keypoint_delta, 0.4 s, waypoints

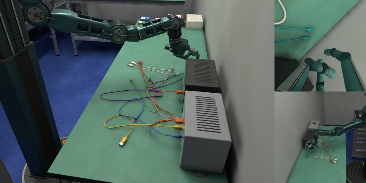R 294 531 1117, 74 63 24, 60 -78 20, 32, tips 0 29 106, 19 11 152, -19 11 152. Base. Camera 1488, -1 56 83, 100 1 0

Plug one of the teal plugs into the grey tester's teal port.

R501575502500501498500501496t500500500i501500500m500500500 B500500500
